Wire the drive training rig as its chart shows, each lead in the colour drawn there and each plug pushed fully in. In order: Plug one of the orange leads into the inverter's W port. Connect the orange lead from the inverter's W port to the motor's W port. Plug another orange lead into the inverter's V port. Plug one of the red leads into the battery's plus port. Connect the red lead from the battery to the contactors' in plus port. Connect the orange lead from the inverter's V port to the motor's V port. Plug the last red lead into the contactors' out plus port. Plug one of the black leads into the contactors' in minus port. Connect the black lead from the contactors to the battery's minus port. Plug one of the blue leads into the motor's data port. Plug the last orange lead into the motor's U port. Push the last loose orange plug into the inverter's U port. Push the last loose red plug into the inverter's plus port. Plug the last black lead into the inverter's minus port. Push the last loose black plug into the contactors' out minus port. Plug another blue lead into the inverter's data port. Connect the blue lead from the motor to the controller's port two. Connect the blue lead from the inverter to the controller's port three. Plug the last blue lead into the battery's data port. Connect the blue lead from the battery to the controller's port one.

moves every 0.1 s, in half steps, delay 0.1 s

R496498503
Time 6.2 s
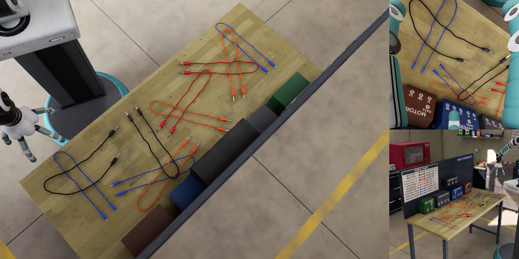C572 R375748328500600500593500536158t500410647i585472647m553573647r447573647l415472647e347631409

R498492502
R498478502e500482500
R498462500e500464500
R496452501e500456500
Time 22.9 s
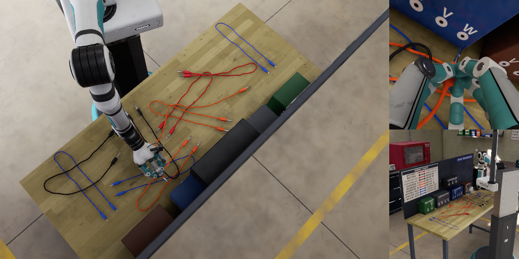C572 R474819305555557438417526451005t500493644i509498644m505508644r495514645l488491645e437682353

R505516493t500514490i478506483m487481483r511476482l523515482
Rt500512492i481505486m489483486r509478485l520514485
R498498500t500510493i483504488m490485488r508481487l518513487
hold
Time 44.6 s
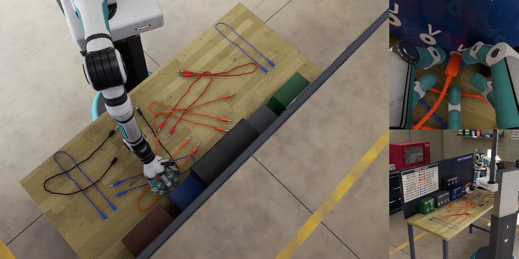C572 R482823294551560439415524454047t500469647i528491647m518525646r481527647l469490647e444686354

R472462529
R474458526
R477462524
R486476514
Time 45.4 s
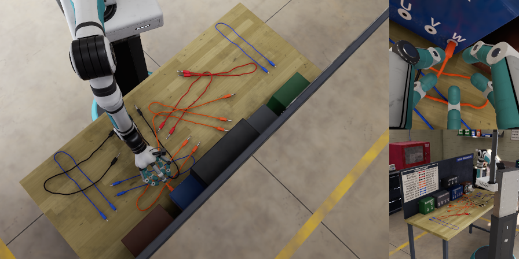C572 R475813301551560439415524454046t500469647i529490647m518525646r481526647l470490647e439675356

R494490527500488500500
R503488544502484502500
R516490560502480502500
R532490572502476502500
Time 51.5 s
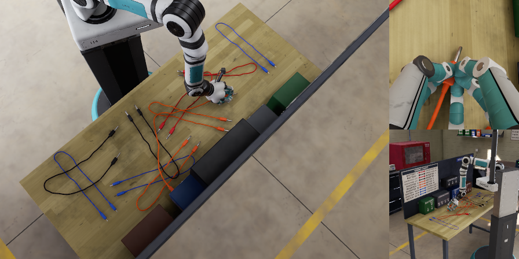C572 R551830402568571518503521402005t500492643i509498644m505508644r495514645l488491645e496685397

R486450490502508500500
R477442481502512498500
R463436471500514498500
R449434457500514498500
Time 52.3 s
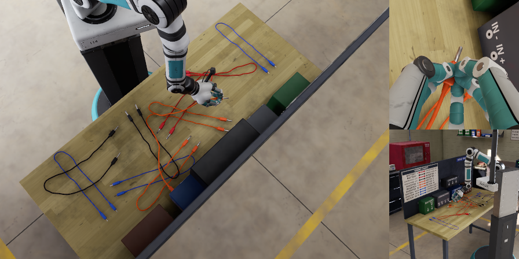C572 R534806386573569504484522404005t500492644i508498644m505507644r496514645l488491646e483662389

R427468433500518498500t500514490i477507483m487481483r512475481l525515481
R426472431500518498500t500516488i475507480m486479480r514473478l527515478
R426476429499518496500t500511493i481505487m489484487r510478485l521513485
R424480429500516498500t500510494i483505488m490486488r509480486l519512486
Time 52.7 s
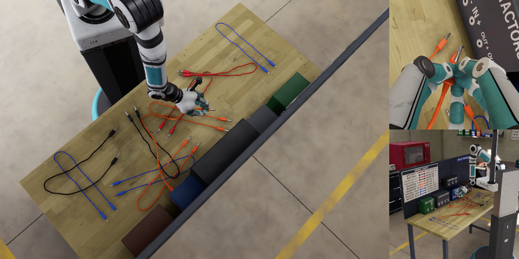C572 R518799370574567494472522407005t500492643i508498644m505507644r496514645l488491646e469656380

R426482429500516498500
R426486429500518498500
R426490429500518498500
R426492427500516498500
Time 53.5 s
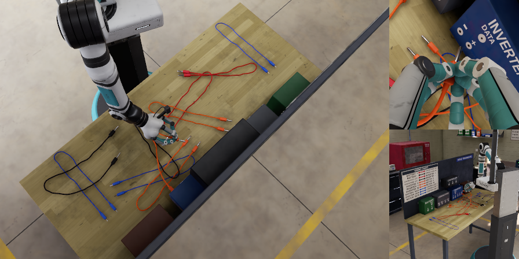C572 R486795336572565475450523417005t500492644i509498644m505508644r496514645l488491646e439653366

R429504424500518498500
R431508422498516498500
R431510422498516498500
R433514422498518498500
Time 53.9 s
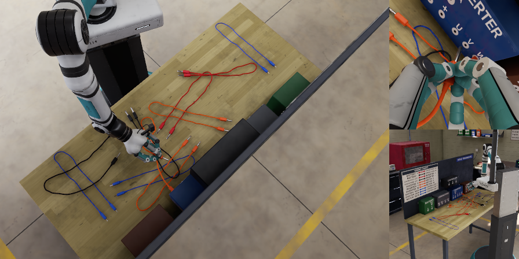C572 R470797318569563465440524424005t500492644i509498644m505508644r496514645l488491646e426657361

R435516423498518498500
R439520423500518498500t500512492i481506486m489485487r510478485l521513484
R441526420500520498500t500510493i482505487m490486488r509480486l520513485
R445532420498520498500t500512492i480506485m489483486r511477484l522514483
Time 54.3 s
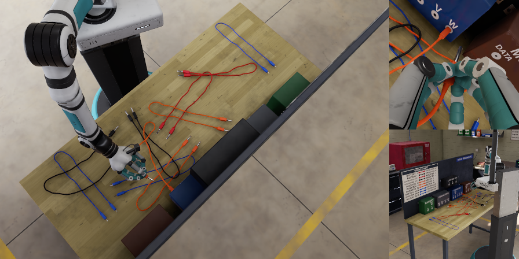C572 R456801300565562456431525432005t500492644i509498644m505508644r495514646l488491646e417664358

R449536421498518498500t500514490i477507482m487481483r512475481l525515480
R457544422498518500500t500516488i475508479m486479480r514473478l527516477
R466554424498520500500
R482558436498518498500
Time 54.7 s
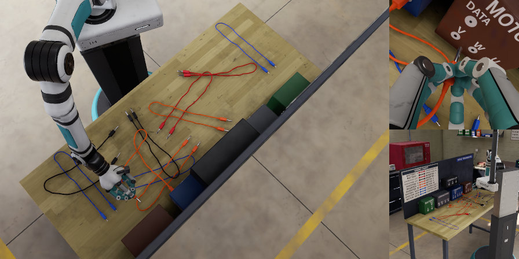C572 R446811282559561447422525442005t500492643i508498644m505508644r496514645l488491646e412676353

R496556450498514498500
R505546467498510500500
R509534480498508500500
R507518493
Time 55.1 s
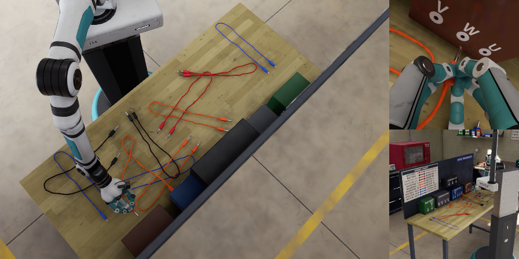C572 R444823271555560441418525450004t500493643i508498644m505508644r496514645l489491646e413691350

Rt500511493i481505487m490484487r510478485l521513485
Rt500510494i483505488m490486488r509480486l519512486
hold
hold
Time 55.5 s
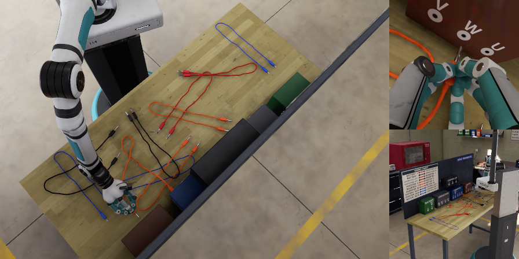C572 R445824270554559440417525450005t500492644i509498644m505508644r496514646l488491646e414694350

hold
R506498497500500502500
R511500492
R513500490500498502500
R511500492502498502500
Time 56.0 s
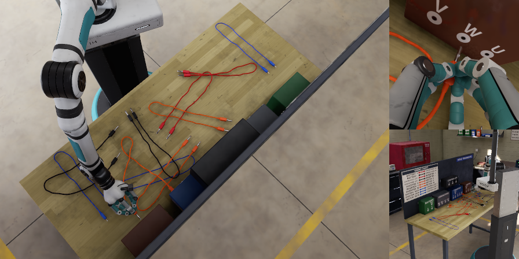C572 R446824269553560440417525450005t500492644i509498644m505508644r496514646l488491646e415694350

R509498493
R509498493
R509498494
R507498495
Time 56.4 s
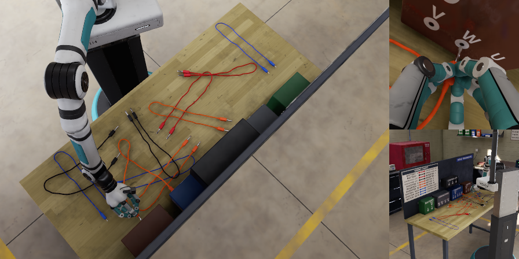C572 R449825267553561441417524450005t500492644i509498644m505508644r496514646l488491646e417695350

R505498495
R506498497
hold
R500498500
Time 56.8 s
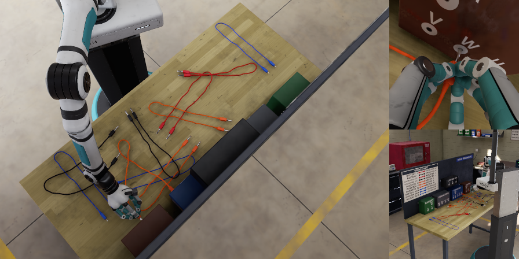C572 R450825266553561441417524450005t500492644i509498644m505508644r495514646l488491646e418696350

hold
hold
R506498497
R511498490
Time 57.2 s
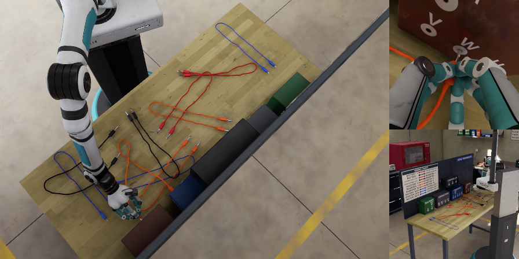C572 R450825265553561441417524450005t500492644i509498644m505508644r495514646l488491646e418696350

R512498488
R514498486t500512492i480506485m489483486r511477484l522514483
R516498485t500514490i477507482m487481483r512475481l525515480
R518498483t500516488i475507479m486479480r514473478l527516477
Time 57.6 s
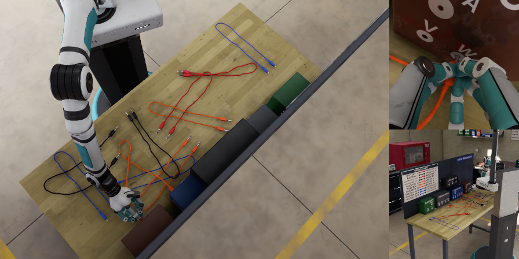C572 R452825263553561441417525450005t500492644i509498644m505508644r495514646l488491646e419697349

R521498478
R521498480
R514500486
R512500488
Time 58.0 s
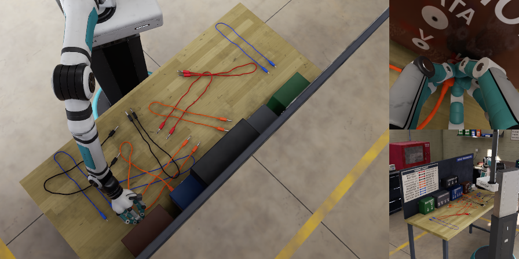C572 R454824261553561442417525450005t500493643i508498644m504508643r495514645l488491645e421698349

hold
hold
R507500493t500508495i487504491m492488491r508485490l515508490
R504500497t500500501i499500500m500499500r500499500l501500500
R502500500t500499500i501500500m500501500r500501500l499500500
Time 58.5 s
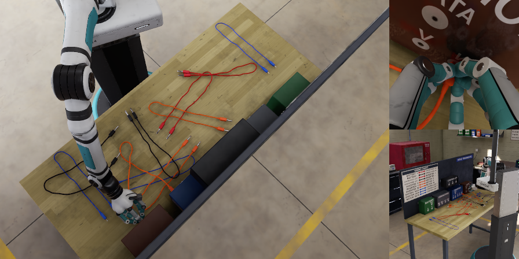C572 R454824261553561442417524450005t500492643i509498644m504508644r495514646l488490646e421698349

R500500502m500501500
R495498507t500499499m500501499r500499499
R490494514t500496500i502499499m502502500r498500499l498501499
R485488519t500491502i507497501m505506501r494502500l494501500
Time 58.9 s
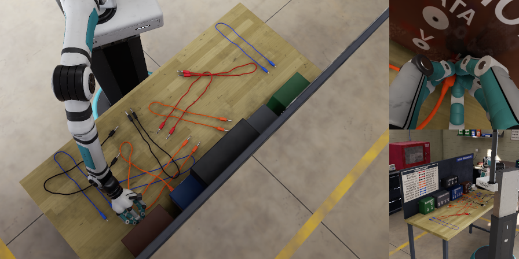C572 R454824262553561441417524450010t500490644i511498645m506510644r494517646l486490646e420698349

R481480519t500487502i511495501m508509502r492505500l491500500
R478470526t500486502i513495502m509511502r490507500l488500501
R474462528t500488501i512496501m508510501r492507500l489500500
R474458528t500492501m505507501l493500501
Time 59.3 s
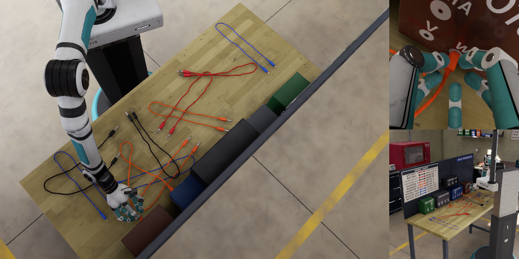C572 R450819267553561441417524450034t500475646i523493646m514520646r485522646l476490646e418692350

R477462524r498502500
R488476514
Ri501499500m501501500l499500500
R500498502
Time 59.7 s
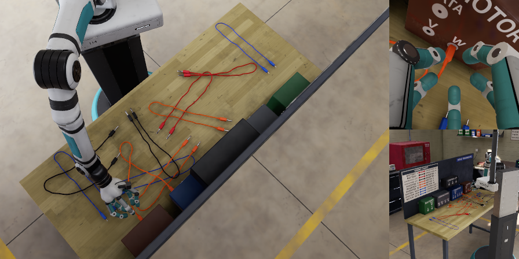C572 R446813271553561441417524450045t500469647i529491646m518525646r482525646l471490647e415683351

hold
R499496504
R499492516500496500500
R501490534500492500500
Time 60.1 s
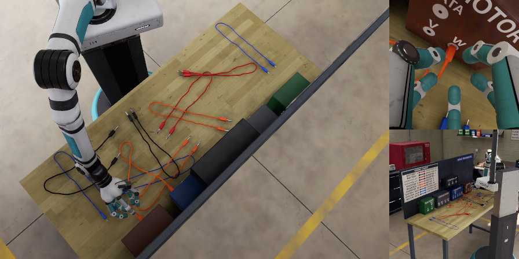C572 R446813271553561441417524450046t500469647i529490646m518525646r482525646l470490647e415683351

R516488550500492502500
R532490562502490502500
R548490571502490502500
R557492576502488502500
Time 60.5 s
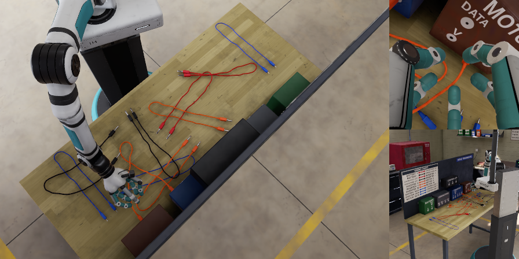C572 R451811283557562446420524444046t500469647i529490646m518525646r482525646l470490647e416677353

R563494577502488502500
R563496577502490502500
R565498577502490502500
R566496575500490500500
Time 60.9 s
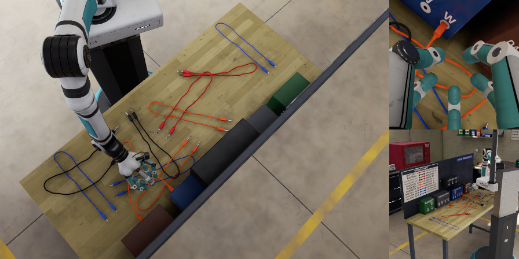C572 R465810300560564451425523439046t500469647i529490646m518525646r482525646l470490647e424672354

R566498575500490500500
R566500575502490502500
R568500572502490502500
R568500572502490502500
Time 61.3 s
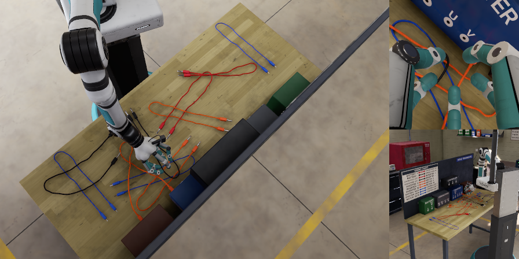C572 R480810316562565456429523433046t500469647i529490646m518525646r482525646l470490647e436669357

R566500573502490502500
R568500572500490500500
R568502570500490500500
R568504570502490502500
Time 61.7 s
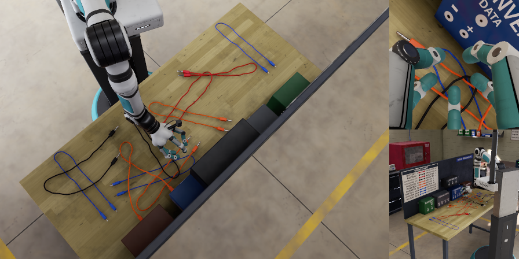C572 R496811332564566462434523429046t500469647i529490646m518525646r482525646l470490647e450667362

R568504570502490502500
R568504570500490502500
R568504570500490502500
R568506570502490500500
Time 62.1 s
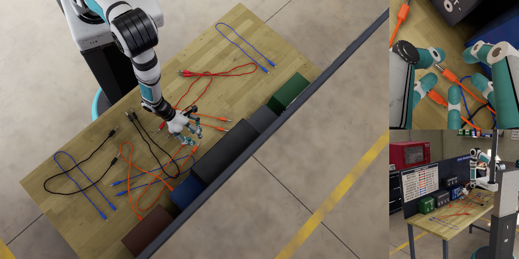C572 R511812347566568467439522424046t500469647i529490646m518525646r482525646l470490647e466668370

R568508568502490500500
R569510568500490502500
R569512568500488502500
R567514566500488502500
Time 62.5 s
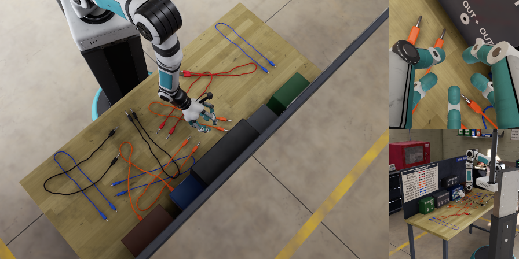C572 R527815363567569473445522420046t500469647i529490646m518525646r482525646l470490647e480669381

R560516557500488502500
R548520549502490502500
R534524535502492502500
R520524521500492502500
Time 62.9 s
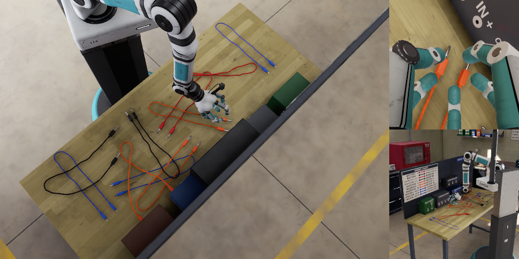C572 R540819375568570479451522416046t500469647i529490646m518525646r482525646l470490647e490673392

R508514511
hold
hold
hold
hold
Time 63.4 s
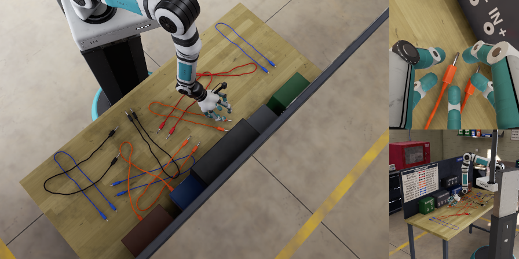C572 R542822377568571480453521414046t500469647i529490646m518525646r482525646l470490647e492676394

R503504491
R507512481
R507520479502500498500
R506524485
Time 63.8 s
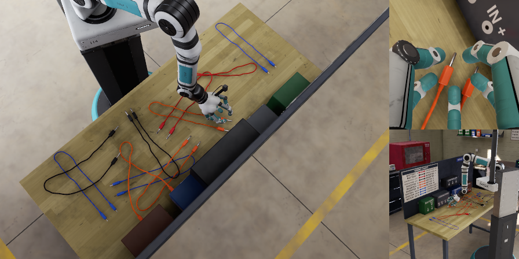C572 R544824374568571481453522414046t500469647i529490646m518525646r482525646l470490647e492678392

R501524494
R500520498
R496518501
R498512500
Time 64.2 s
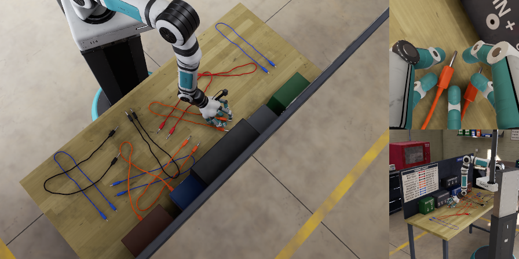C572 R544830372568570481453522414046t500469647i529490646m518525646r482525646l470490647e492684390

hold
Rr499500501
Rt500502500i499501500m499499500l500501500
Rt500506500i496502500m497496500r501497501l503502500
R498500500t500509500i493503501m495493501r503495501l507503501
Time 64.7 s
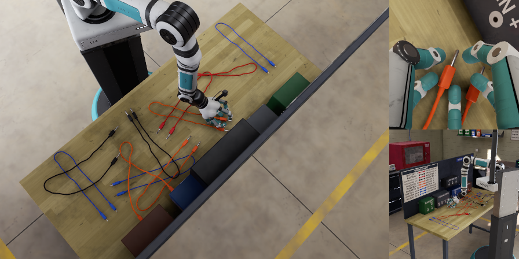C572 R544831372568570481453522415043t500470647i529491646m518525646r484524646l472490646e492685390

Rt500510500i490503501m494492501r504493501l509504501
Rt500511500i489503500m493491500r505491500l511504500
Rt500511500i488503499m493490499r506490500l511504499
Rt500506500i493502499m496494499r499500499l499501499
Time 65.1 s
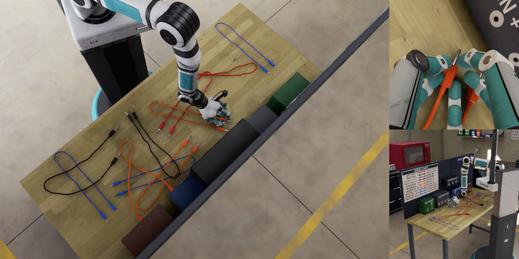C572 R544831372568570481453522414022t500483647i518494647m511516647r488518648l481492648e492686390

Rt500504499i494502499m497495499
Rt500505497i493502496m496494496r505489495l510506495
Rt500512492i484506489m490486489r513479488l523509488
Rt500518487i475508480m485479480r519472479l532512479
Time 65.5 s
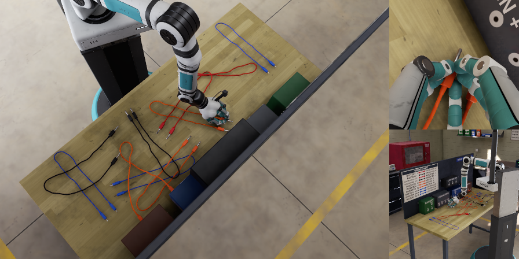C572 R544831372568570481453522414010t500490645i511496645m506509645r491517646l484492646e492686390

Rt500517488r514473480l527514480
Rt500517488i476507480m486480480r514473478l527515478
Rt500511493i482505487m490485487r510479486l521513485
Rt500510493i484505488m491486488r509480487l519513486
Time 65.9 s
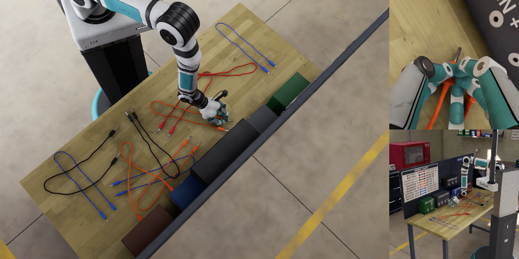C572 R544831372568570481453522414004t500492643i509498643m505507643r495514645l488491645e492686390

Rm491486489
hold
hold
R496488501
R490476500
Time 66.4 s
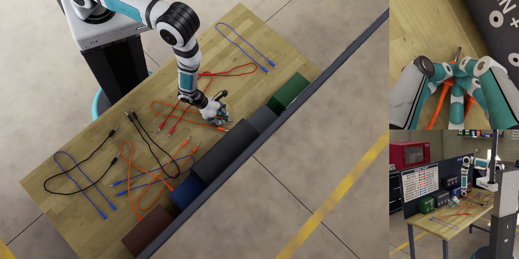C572 R544831372568570481453522414005t500492643i509498644m505507643r495514646l488491646e492686390

R478466499500502500500
R465462495500506498500
R448462492500506498500
R431464489500506498500
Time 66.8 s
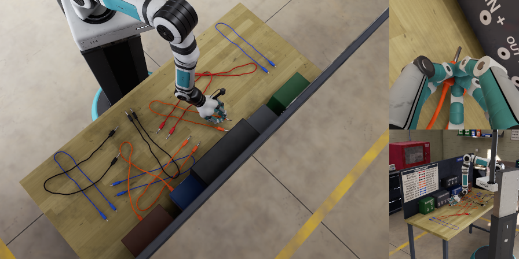C572 R540825372568570480451523416005t500492643i509498644m505507643r495514646l488491646e490679389

R414468483500506498500
R404472479500508498500t500511492i482505487m490485487r510478484l521513484
R399476475498508498500t500513491i479506485m488483485r511476482l523514482
R399482475498506498500t500515489i477507482m487481482r513474479l526515479
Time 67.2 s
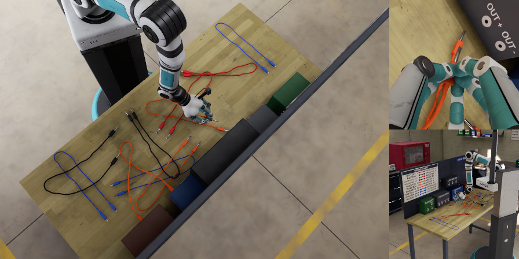C572 R522818368568569476447523418005t500492643i509498644m505507643r495514646l488491645e481673381

R401486473500506498500t500514491i479506484m488482484r512475481l524515481
R400490471500508498500t500510493i484505488m491486488r509480486l519513486
R400492469500508498500
R402492467500506498500
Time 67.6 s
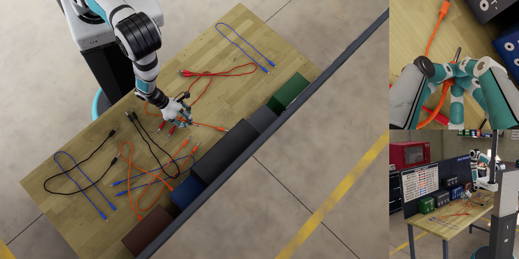C572 R500815361568568472444523421004t500492643i509498644m505507643r495514645l488491645e465671368

R403494463500506498500t500510494m491486489
R403496461498508498500
R404498456498508500500
R408498454500508500500
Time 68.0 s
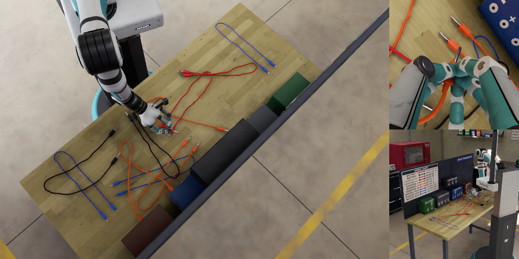C572 R479814353567567468440523424005t500492644i509498644m505507643r495514645l488491646e441672357

R409500450500508498500
R411502447500508498500
R414504441500508500500
R417502438498510498500
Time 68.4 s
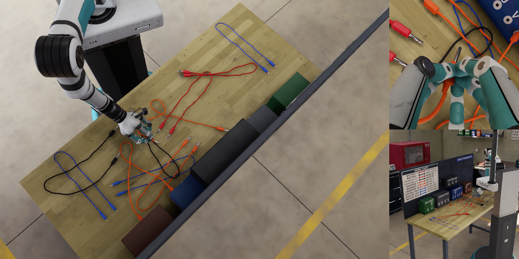C572 R459814342566566463436524427005t500492644i509498644m505507643r495514645l488491646e417672354

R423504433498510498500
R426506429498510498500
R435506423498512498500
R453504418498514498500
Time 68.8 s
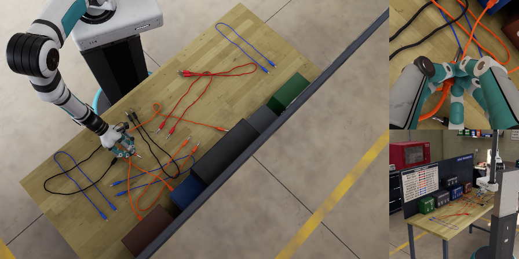C572 R441815326564564458431524432005t500492644i509498644m505507643r495514645l488491646e402673356

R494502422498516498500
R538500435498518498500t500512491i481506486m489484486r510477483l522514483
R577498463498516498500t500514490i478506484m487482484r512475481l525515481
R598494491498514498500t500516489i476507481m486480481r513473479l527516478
